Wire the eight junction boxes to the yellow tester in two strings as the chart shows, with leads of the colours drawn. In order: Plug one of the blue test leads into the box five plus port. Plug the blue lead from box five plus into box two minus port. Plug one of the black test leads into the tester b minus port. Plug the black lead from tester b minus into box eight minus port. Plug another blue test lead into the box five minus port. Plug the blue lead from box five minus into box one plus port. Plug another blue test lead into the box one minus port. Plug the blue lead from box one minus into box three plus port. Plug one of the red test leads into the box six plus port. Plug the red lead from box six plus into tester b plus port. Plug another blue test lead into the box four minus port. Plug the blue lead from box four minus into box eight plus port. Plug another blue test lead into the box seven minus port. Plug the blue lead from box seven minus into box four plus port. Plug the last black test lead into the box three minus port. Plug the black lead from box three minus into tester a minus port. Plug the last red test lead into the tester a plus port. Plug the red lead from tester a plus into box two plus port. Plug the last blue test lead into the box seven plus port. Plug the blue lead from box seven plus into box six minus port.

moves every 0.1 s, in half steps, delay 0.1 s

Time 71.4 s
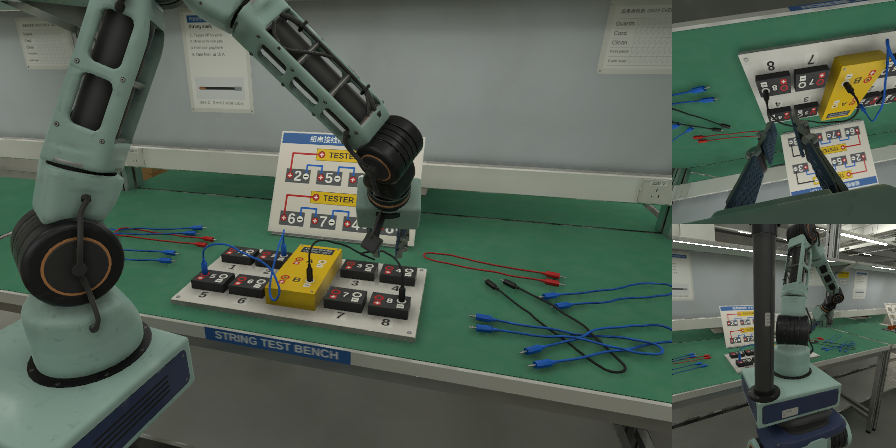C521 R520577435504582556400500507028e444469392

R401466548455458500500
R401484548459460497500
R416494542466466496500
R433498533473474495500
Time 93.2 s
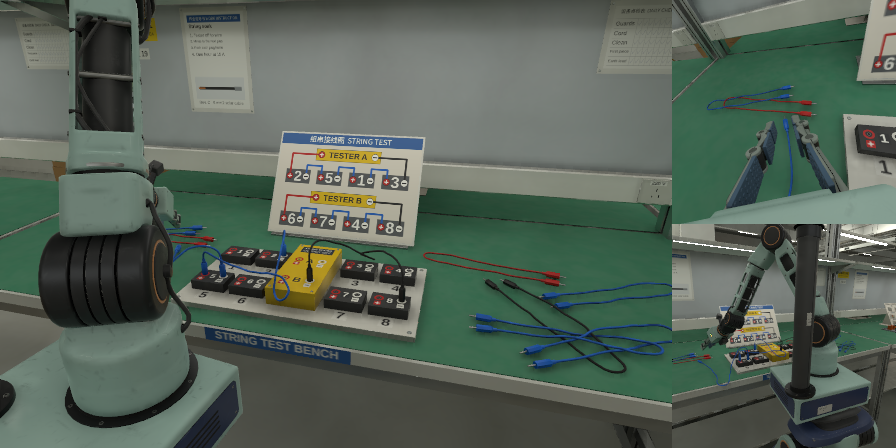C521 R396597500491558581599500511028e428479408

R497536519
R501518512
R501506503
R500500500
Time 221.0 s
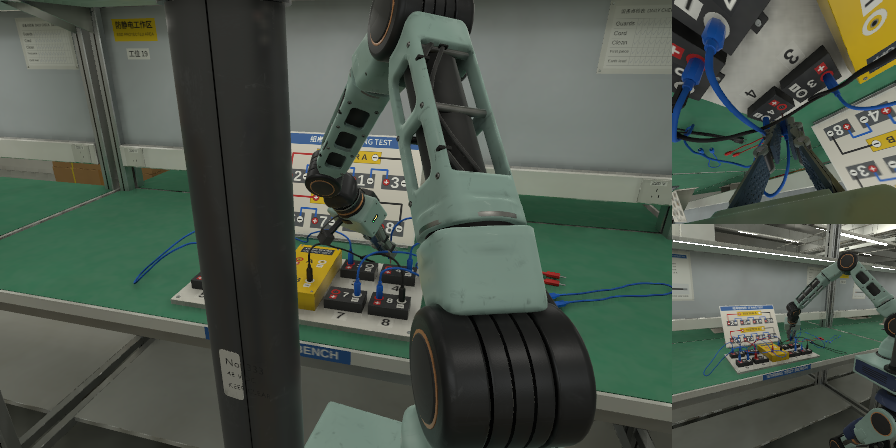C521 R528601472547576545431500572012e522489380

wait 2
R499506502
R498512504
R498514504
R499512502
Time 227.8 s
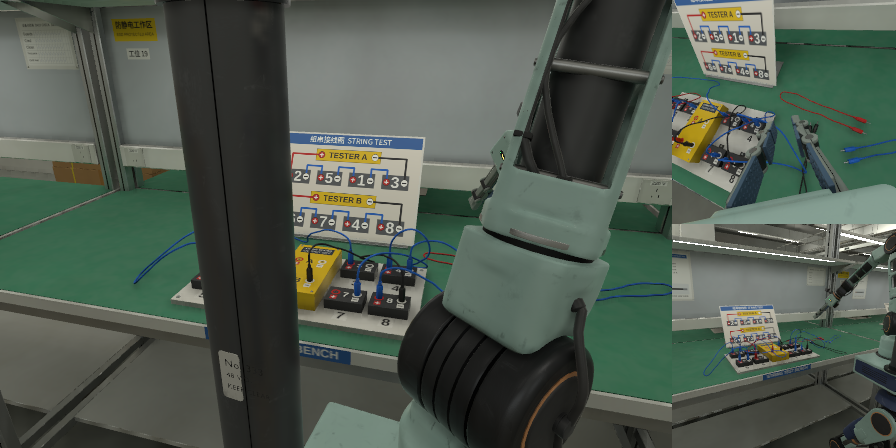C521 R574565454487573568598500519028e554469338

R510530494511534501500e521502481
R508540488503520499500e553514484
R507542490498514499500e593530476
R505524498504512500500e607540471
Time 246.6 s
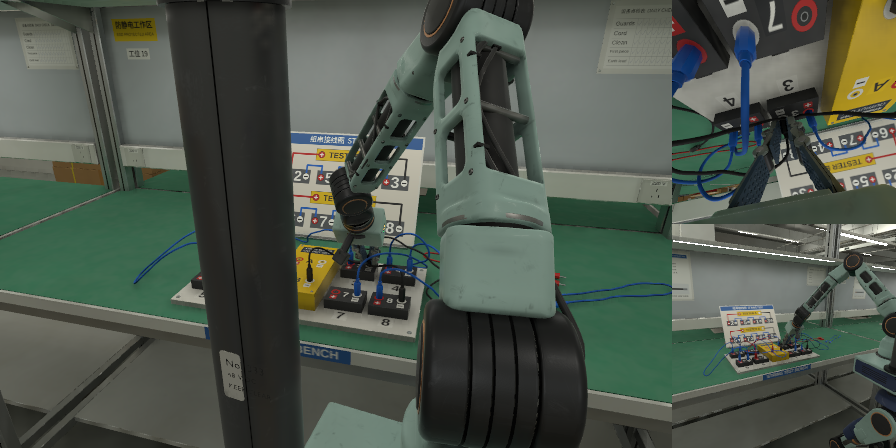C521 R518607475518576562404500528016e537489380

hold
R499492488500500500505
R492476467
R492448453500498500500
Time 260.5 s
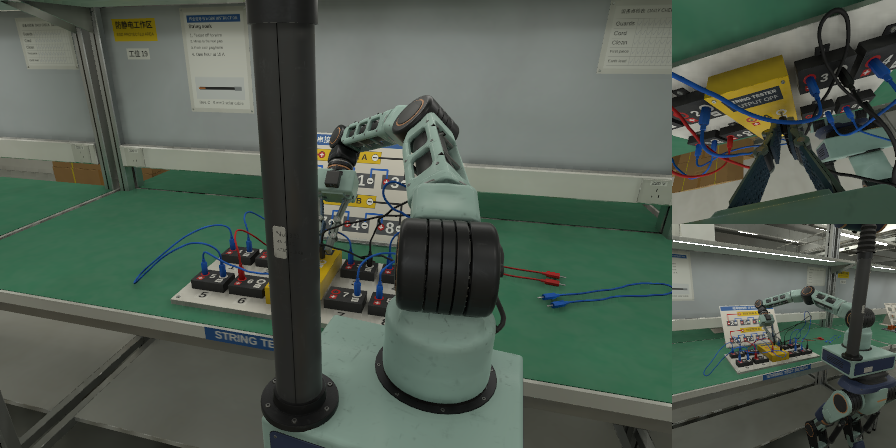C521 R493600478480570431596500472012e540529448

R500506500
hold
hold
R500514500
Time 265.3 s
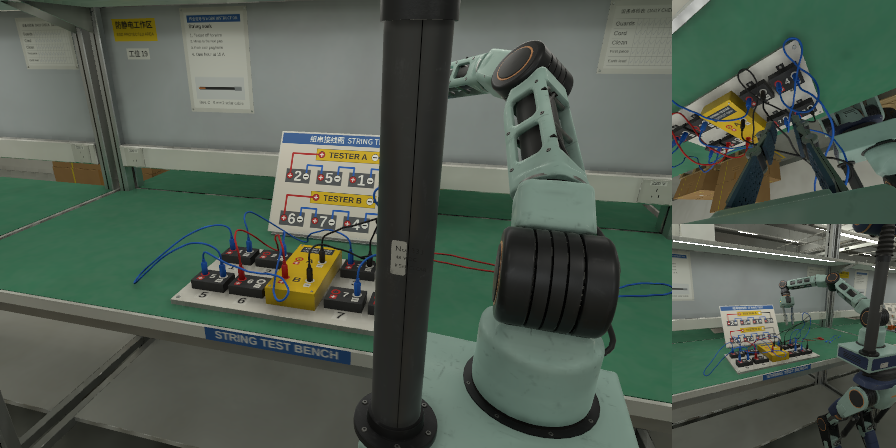C521 R534576479474584453587500450028e576508428

B502480500
B501485500
B500491500
hold
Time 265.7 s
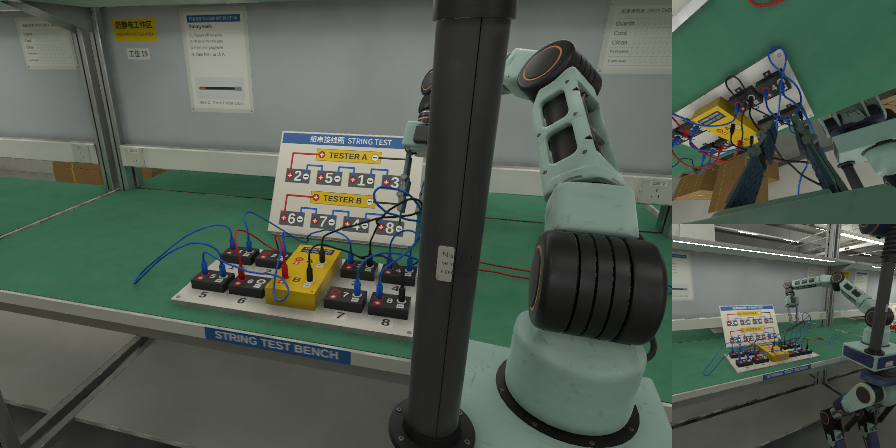C521 R542576477473584453587500450028e585508426

hold
hold
hold
hold
hold
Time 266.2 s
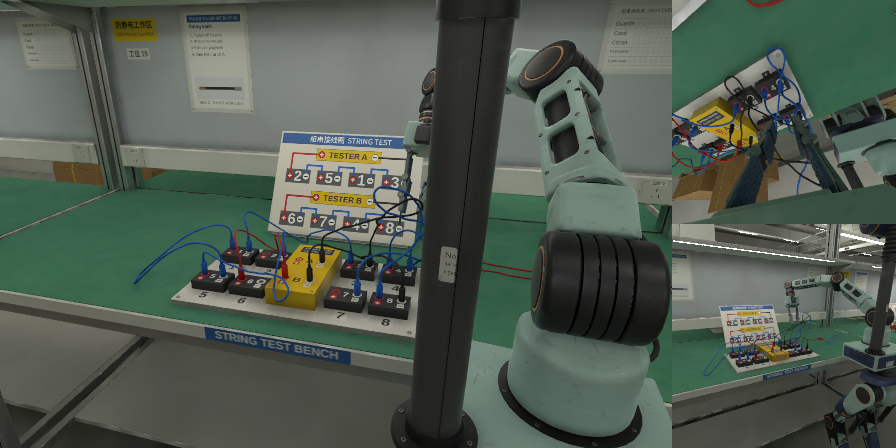C521 R542576476474584453587500450028e586508425

R518492505509510496500
R536484509520522488500
R554480508528534481500
R566484507532542473500
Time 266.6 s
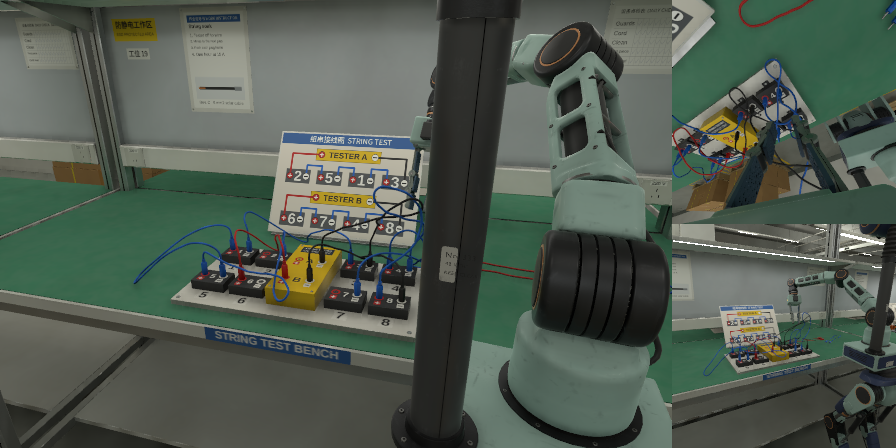C521 R547574478475590465581500441028e589502420

R574488504532544469500
R572492503529544465500
R572494505528546463500
R570494504525546461500
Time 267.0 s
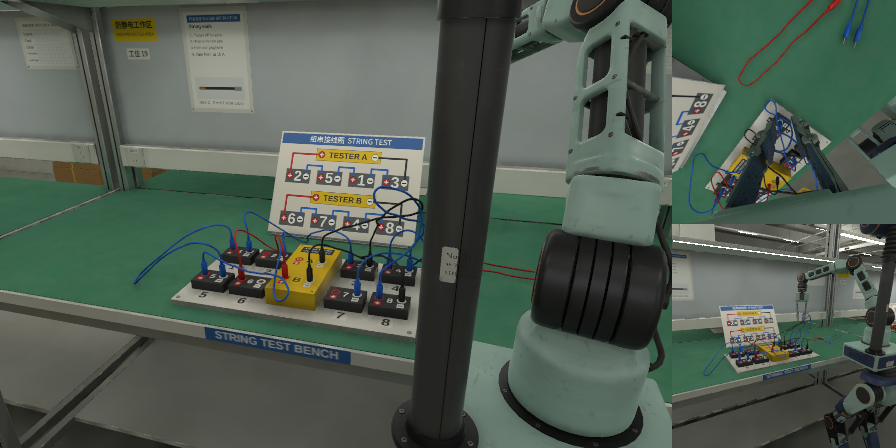C521 R562572479491599493556499417028e590484402

R570494504519544458500
R567496505516544456500
R566498507513544457500
R568498508509546455500
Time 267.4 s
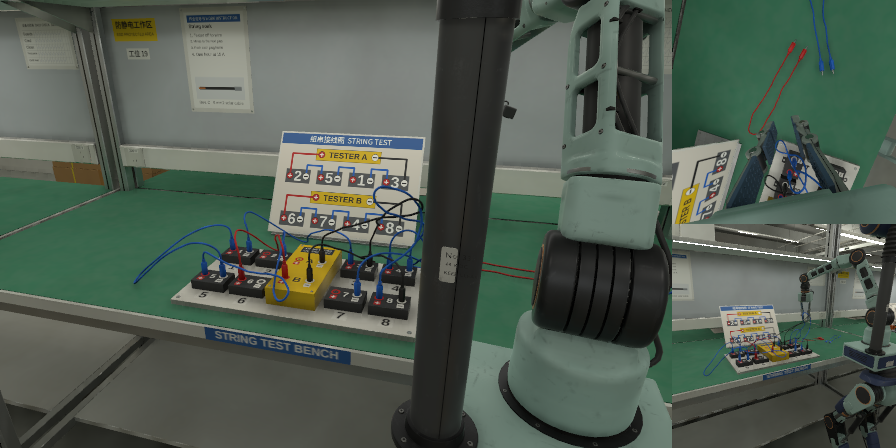C521 R580571480526597505521500402028e579476394

R565502509504546453500
R565506513500546453500
R565514513497546453500
R563524512492546453500
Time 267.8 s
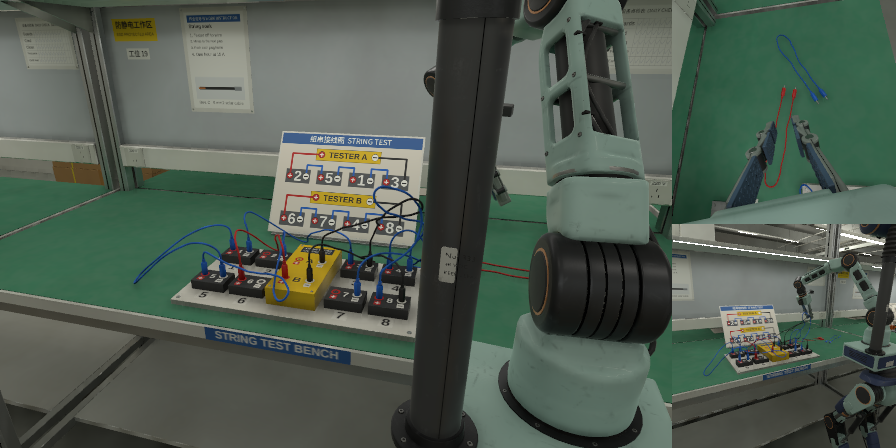C521 R592571482553585494490500400028e574481403

R559540512488544453500
R552560513486542457500
R546588510488534467500
R539606507490520479500
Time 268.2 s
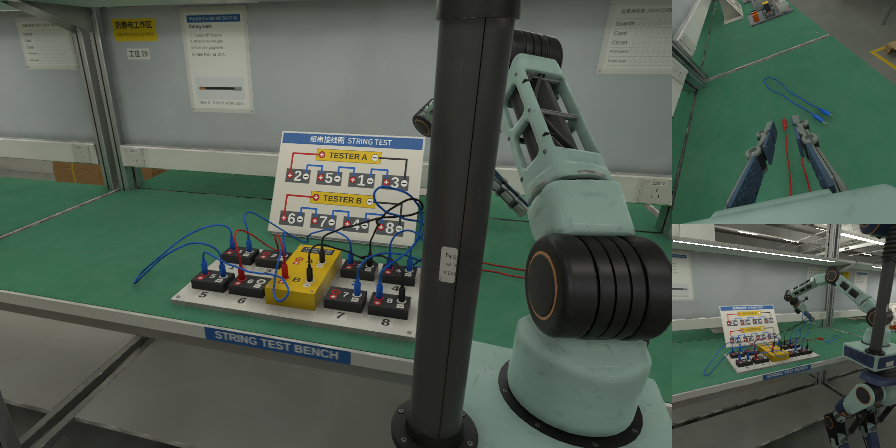C521 R605582485570563468458500409028e569501424

R536602500495508488500
R531586496
R524558492
R518538491
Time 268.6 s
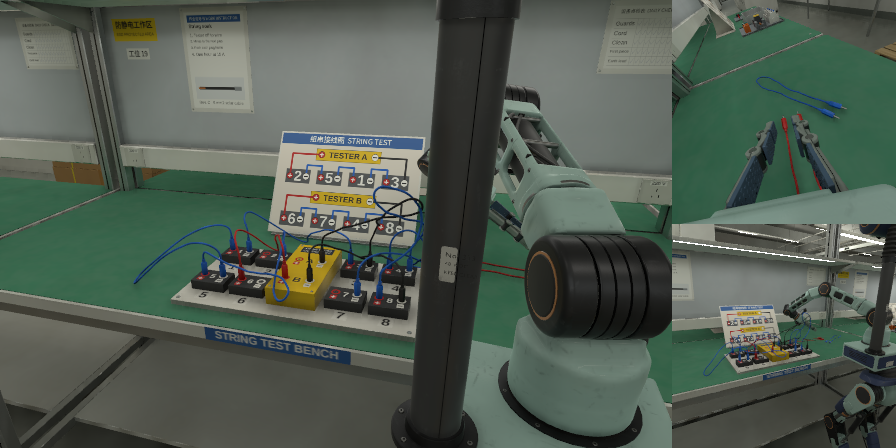C521 R612602484573557461453500412028e569520434

R509518496
R504508497
hold
hold
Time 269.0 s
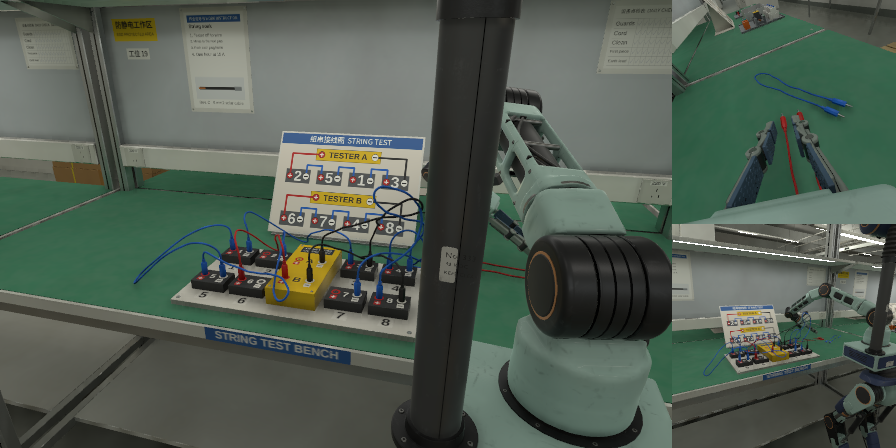C521 R614605483573557461453500412028e570522434

hold
hold
hold
R499500502
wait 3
R516512495
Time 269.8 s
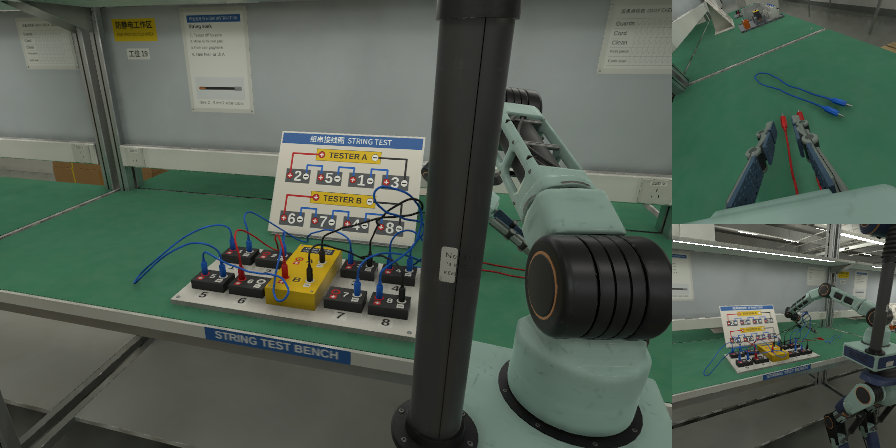C521 R614605484573557461453500412028e570522434

R531526491
R537534490499502502500
R534536490
R527534491
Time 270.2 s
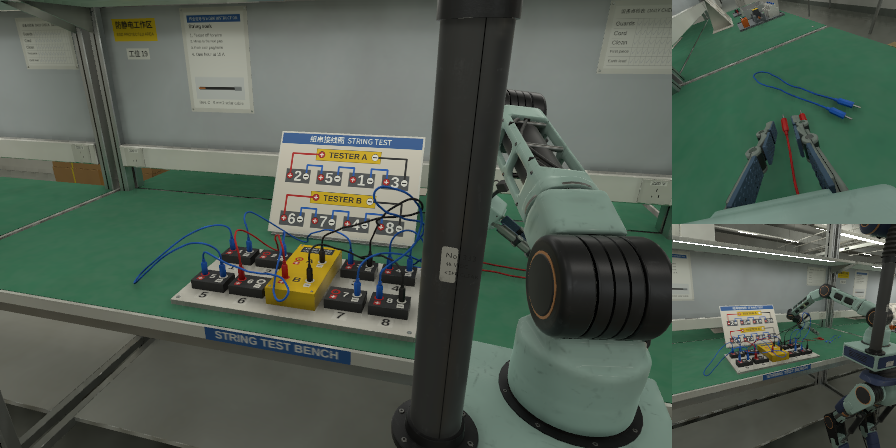C521 R619610482572557461452500412028e573523435

R517530493
R510526494
R507520495e511508501
R504510497
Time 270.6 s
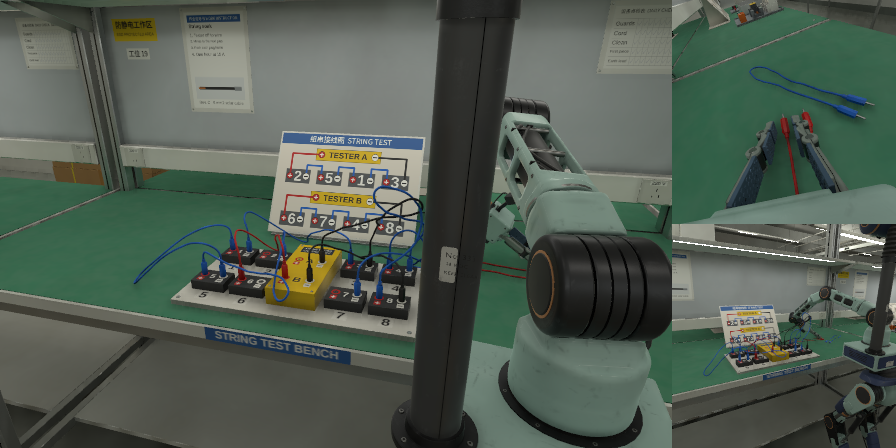C521 R624617480572557460452499412028e575526435

hold
hold
R500502500500500500490
R500502500500500500490
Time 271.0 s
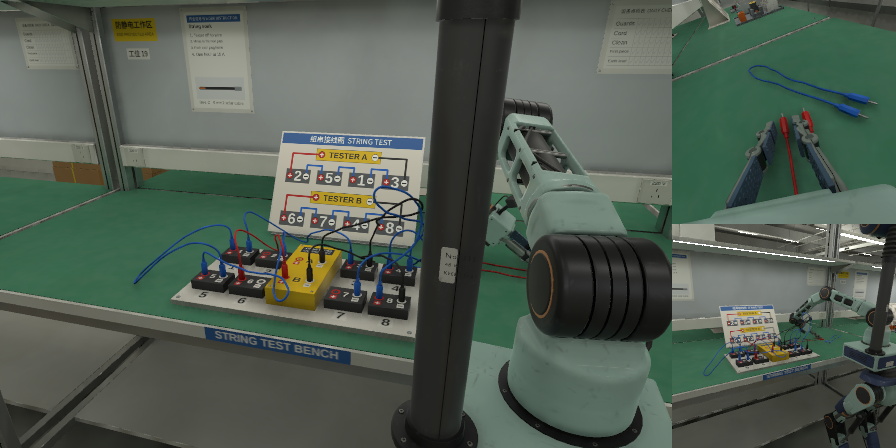C521 R624618480572557461452500412028e576527435

R500502500500500500490
R500502500500500500490
R500502500500500500491
R502502501500500500487
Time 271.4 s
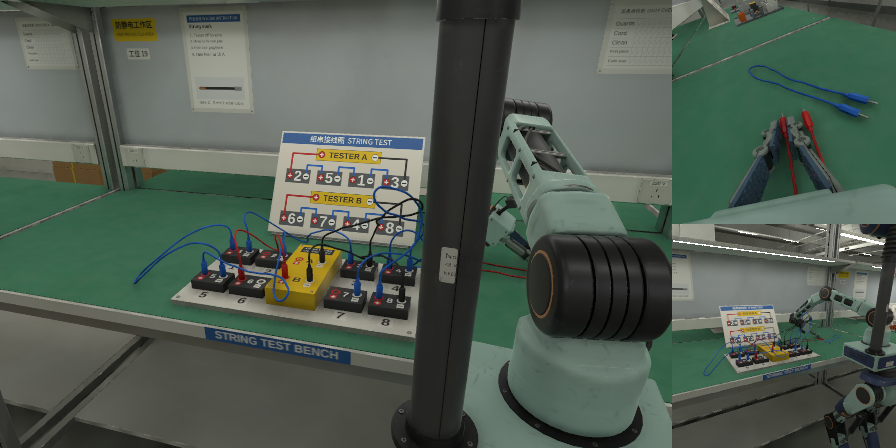C521 R624618480572557461452500412012e576527436

hold
hold
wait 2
R500500500502500501510
R500500500502500501506
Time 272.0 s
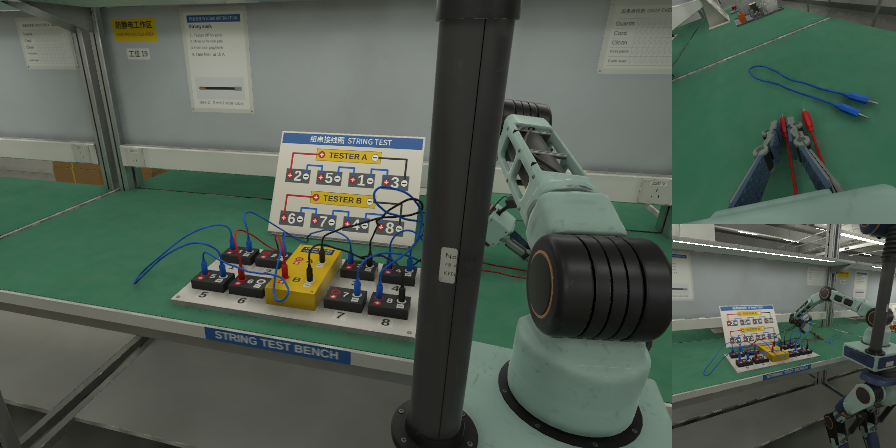C521 R624618480572557461452500412012e576527436

hold
R500502500
R502504501
R505510498
R505512498
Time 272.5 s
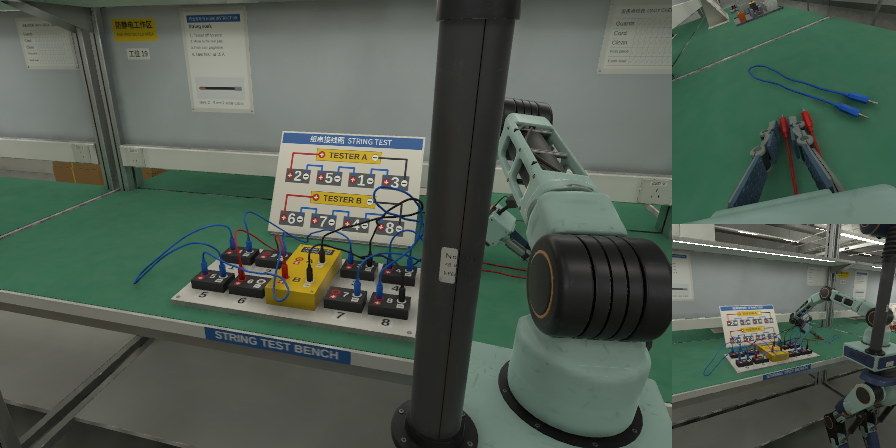C521 R624618480572557461452500412018e576527435

R505512498500500500482
hold
hold
hold
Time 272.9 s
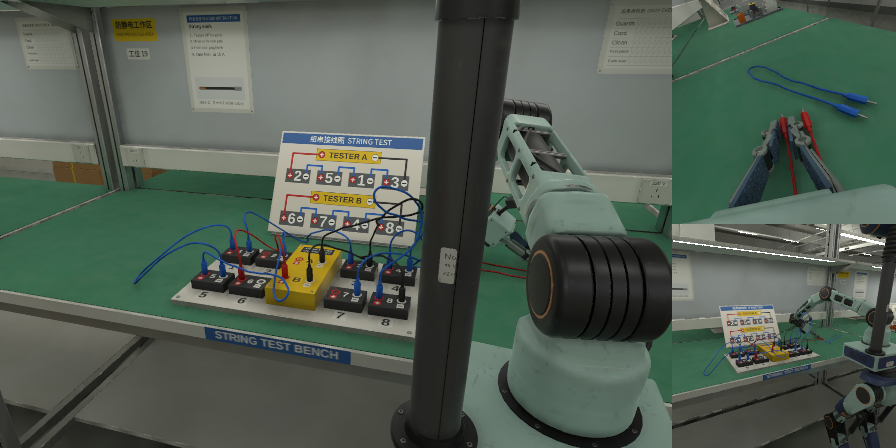C521 R624618480572557460452500412012e576527436

hold
hold
R506486501
R504456502501500503500
R491416500502504505500
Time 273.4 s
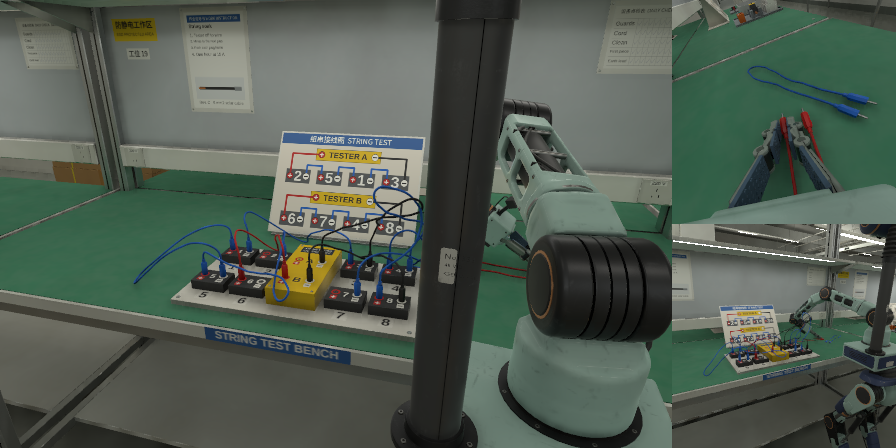C521 R624617480572557461452500412012e576526435

R477394502504508509500
R474388502507514513500
R472392502511520517500
R465392502516524522500
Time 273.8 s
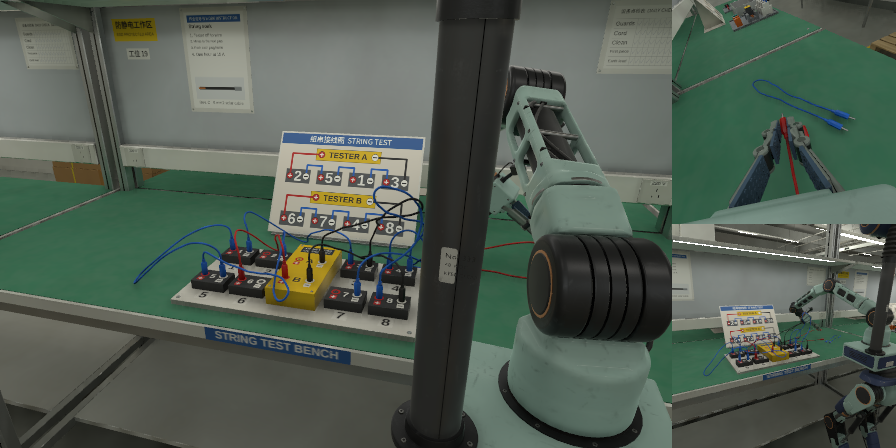C521 R621597480566563459448500415012e576513430

R456398502517528524500
R436414506520530526500
R418428507523530525500
R402448508524530523500
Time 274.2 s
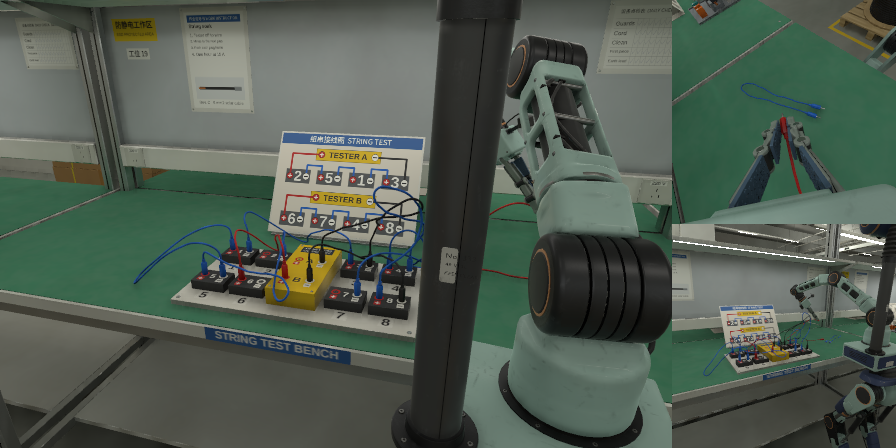C521 R608573482542581459430501429012e578501422

R390466509527530523500
R385478509527530523500
R385480509528530521500e496458464
R385484511530532520500
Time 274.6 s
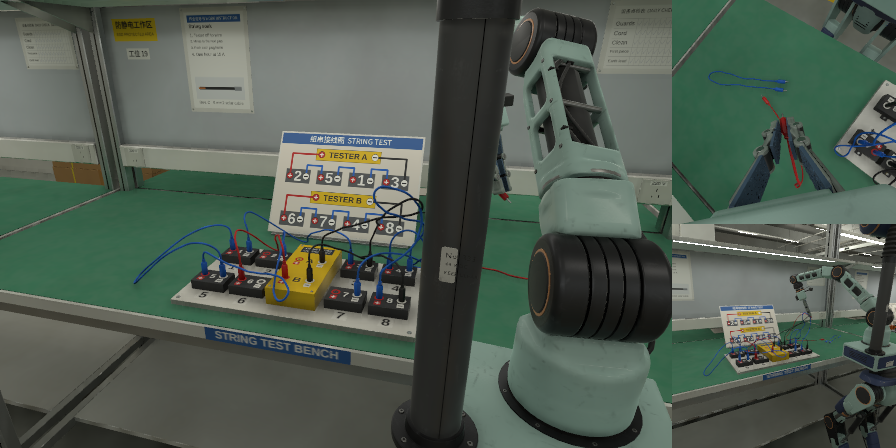C521 R588566483523592468418501443012e576495418

R385488509531532518500
R383490510532530516500
R385494509534528513500
R384498508535528511500
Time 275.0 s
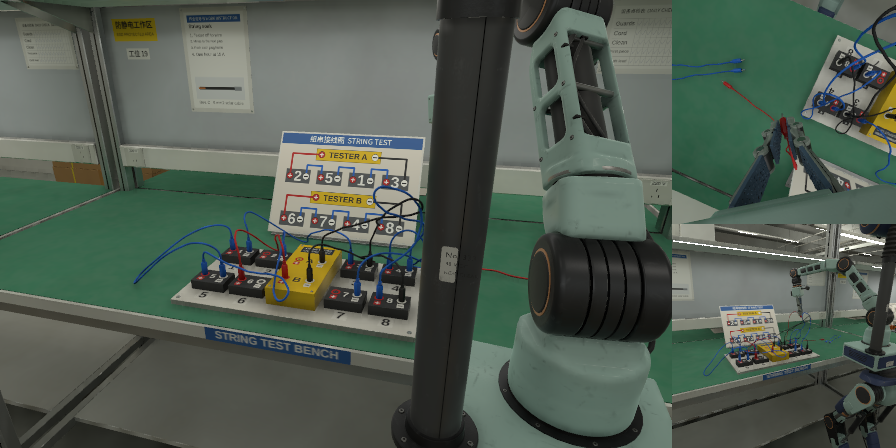C521 R563563485506599486407500464012e573485408

R384500508533528510500
R385502509532528507500
R387502510533528506500
R386502507534526504500
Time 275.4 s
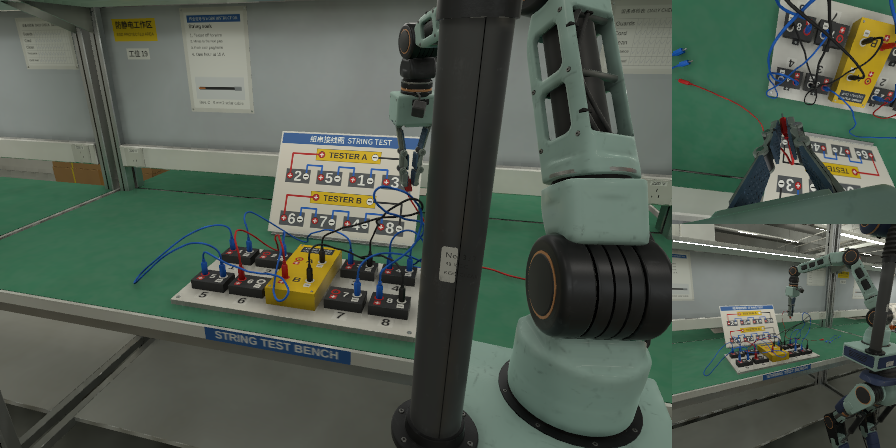C521 R535563487499599514401501488012e564475395

R385504504535526502500
R386510498533526501500
R388514490532526499500
R392520478530526498500
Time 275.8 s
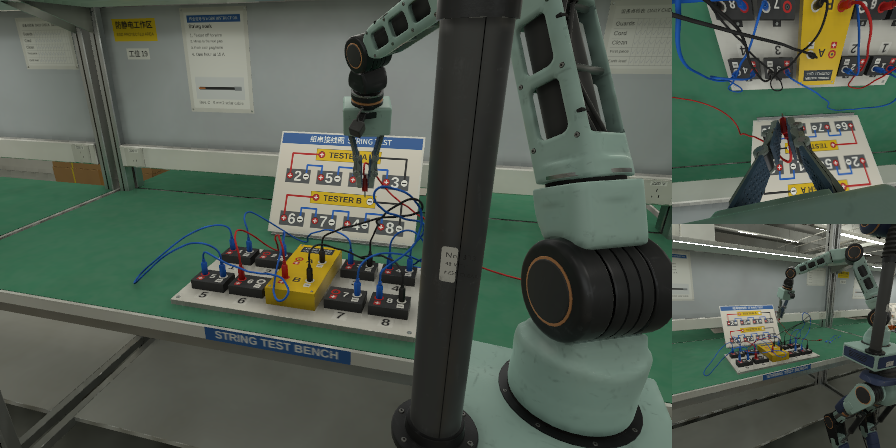C521 R513564487502594535400500506012e555474390

R392528469529524497500
R400534462524518497500
R404544460518514496500
R423562465510510498500
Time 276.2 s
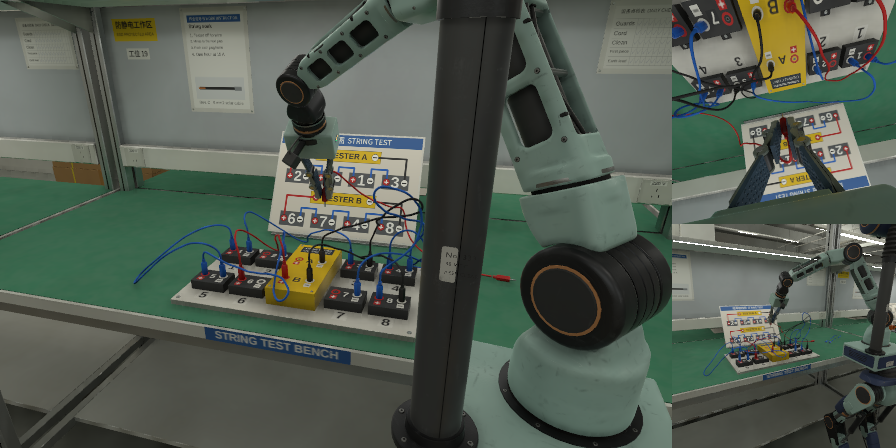C521 R490570481512585552403500523012e539476387

R443582475504504500500
R469586486
R486578493502500501500
R496556498
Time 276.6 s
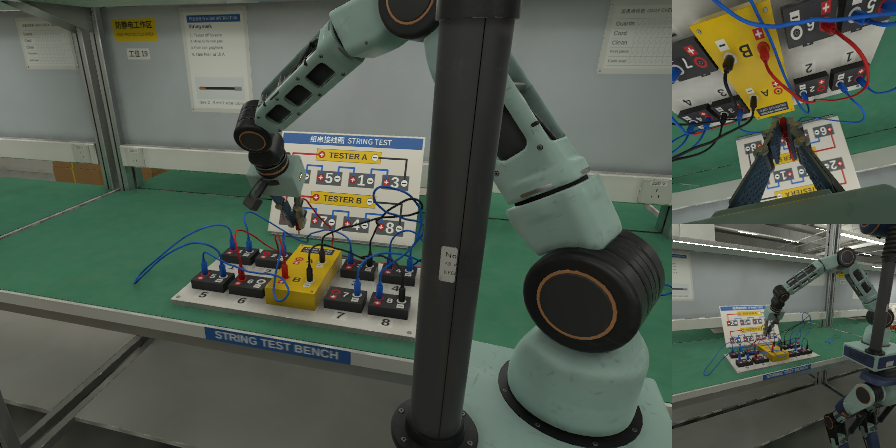C521 R477588475516582555404500528012e524485391

R498536499
R503518499
R503510499
R500502500
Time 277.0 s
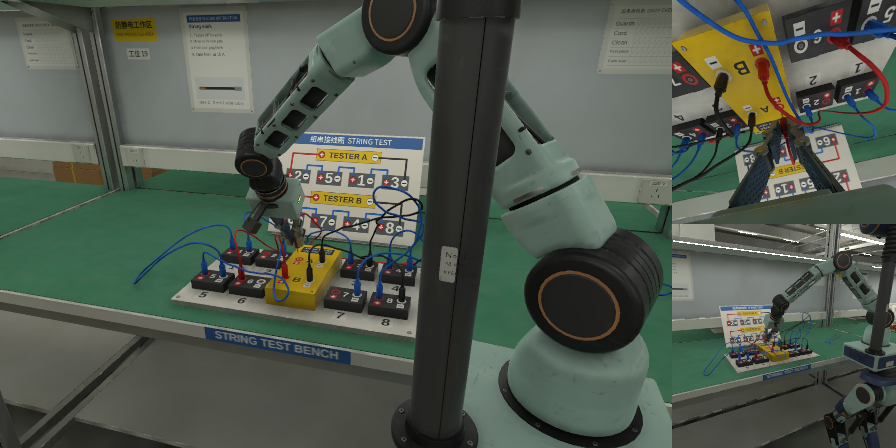C521 R477595475516581556404500528012e522487391

hold
hold
hold
hold
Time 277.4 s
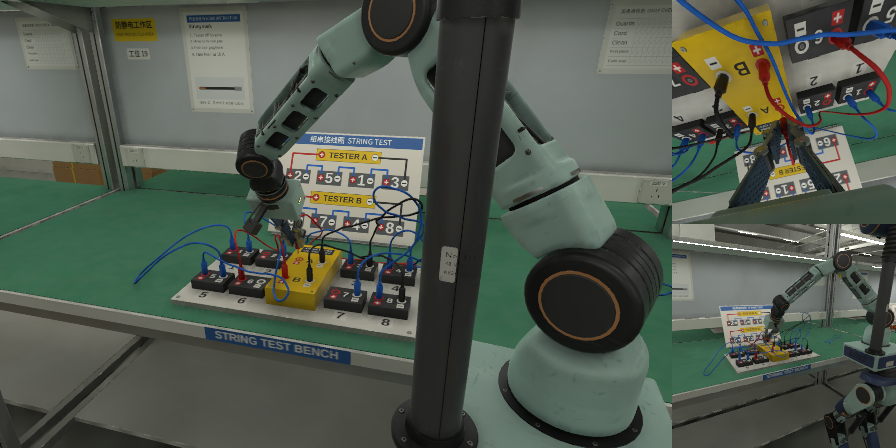C521 R477595475516582556404500528012e522487392

R504508502
R506516501
R504518500
R500512500
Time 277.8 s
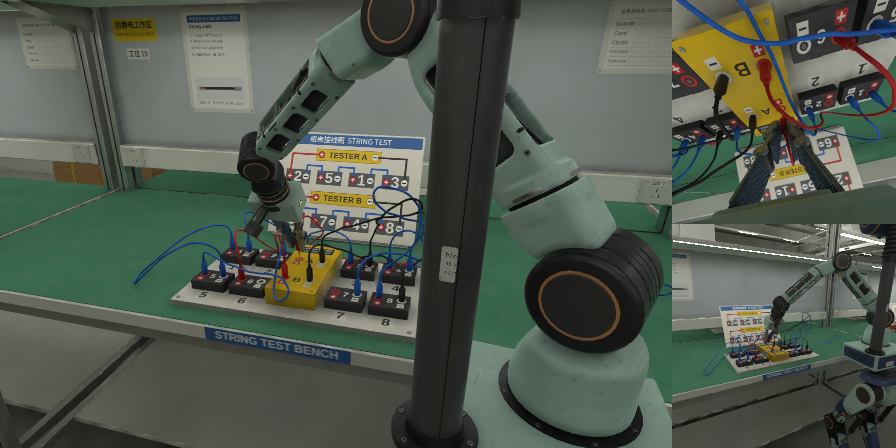C521 R477597475516582556404500528012e522487392

R498510499499500502500
R500510500
R500506500
hold
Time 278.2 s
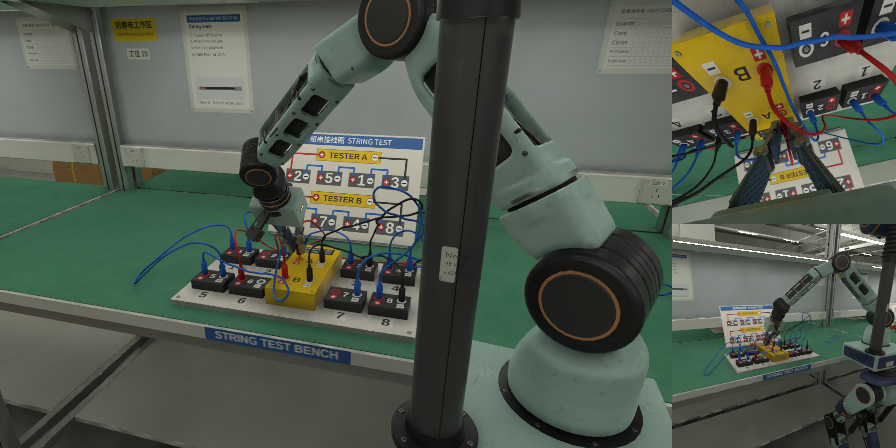C521 R477599475515582556404499528012e521488392

hold
hold
R500514500
R500526500
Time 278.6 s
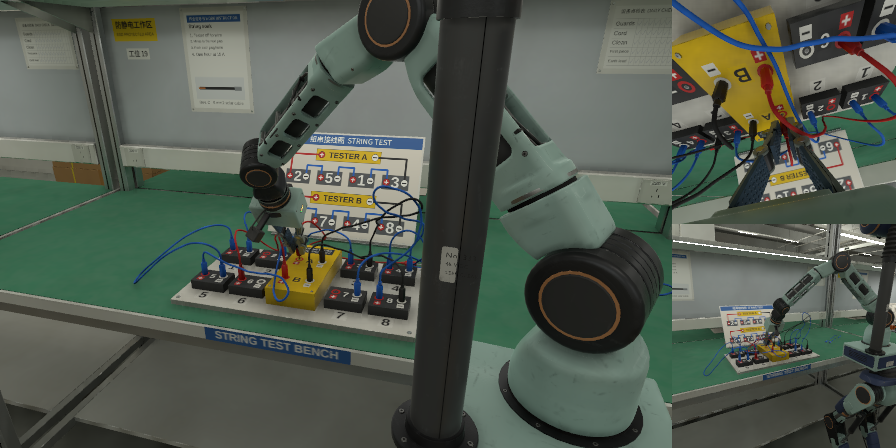C521 R477600475515582555404499528012e521488393

R500532500e494514512
R500532500
hold
R500522500
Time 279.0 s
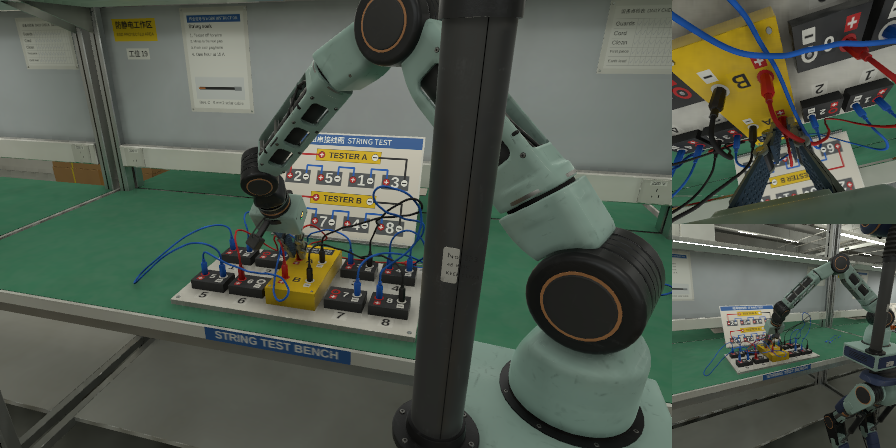C521 R477603475516581557404499528012e520490393

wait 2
R502510501
R502498501
R500496500
R500496500498500499500
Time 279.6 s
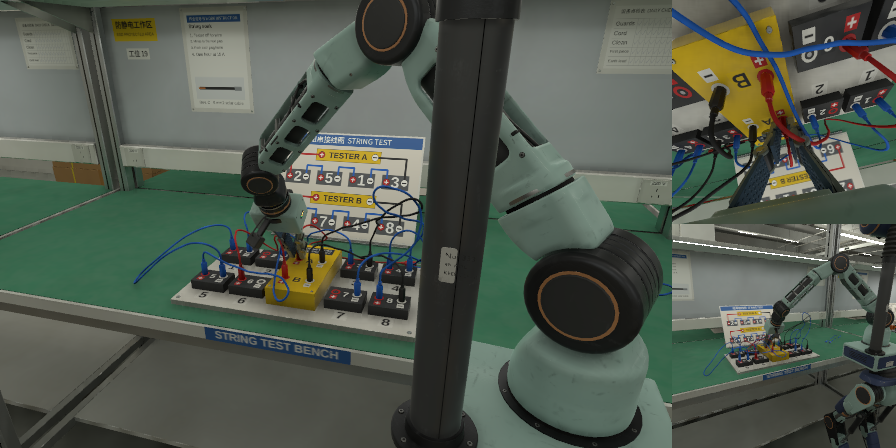C521 R477602475515582556404499528012e521489394

hold
hold
R500496500500500500511
hold
